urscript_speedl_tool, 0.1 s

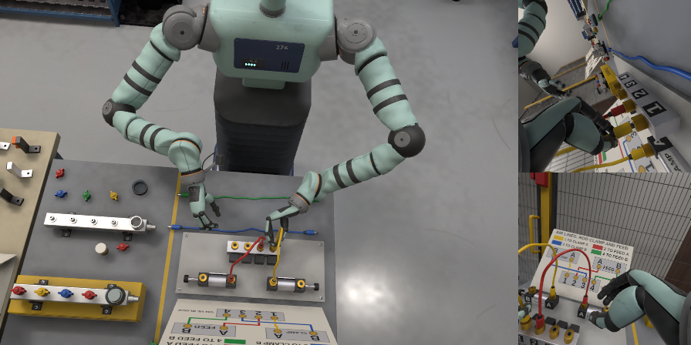R -50 1068 348, 52 81 -28, -25 -17 -95, 21, tips 13 23 104, 18 56 106, 3 56 105. L 117 1167 314, -10 35 -93, 98 20 -3, 3, tips 11 -27 105, 18 -44 106, 3 -41 105. Base. Camera 2120, 6 91 41, 100 -6 0

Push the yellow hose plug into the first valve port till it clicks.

speedl(in_tool([-0.001, -0.003, -0.004, 0.00, 0.00, 0.00]), a=5) # right
rq_move(189) # right
set_thumb([0.000, 0.000, 0.000]) # right
set_index([0.000, 0.000, 0.000]) # right
set_middle([0.000, 0.000, 0.000]) # right
speedl(in_tool([0.026, 0.007, 0.009, 0.00, 0.00, 0.00]), a=5) # left
rq_move(255) # left
set_thumb([0.002, -0.022, -0.010]) # left
set_index([0.001, 0.015, -0.010]) # left
set_middle([0.000, 0.000, 0.000]) # left
set_base([0.000, 0.000, 0.00])
